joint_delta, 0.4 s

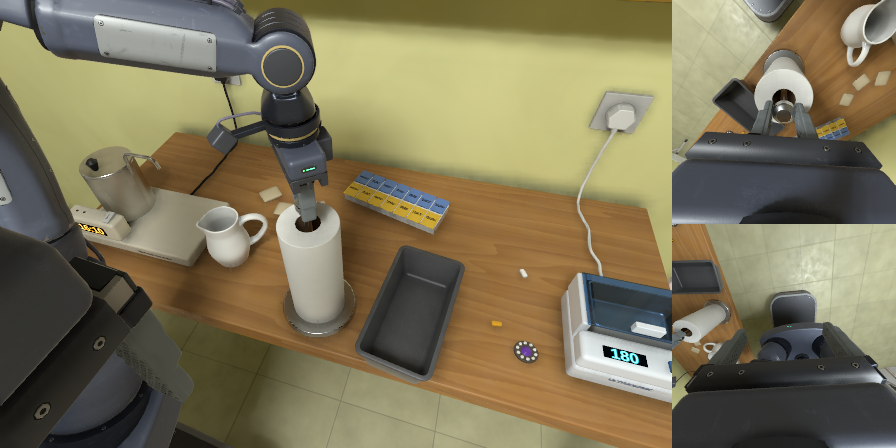R joints -57 38 -9 43 -8 115 46, 369 75 485, 0 0 -100, 0 -100 0, 110. L joints 6 -9 -27 103 -22 75 -167, 272 459 278, 0 0 -100, -67 74 0, 31. Torso joints 477. Camera 484 99 675, -28 62 -73, 93 36 -5

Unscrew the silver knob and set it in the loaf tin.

L502501503501499498523493
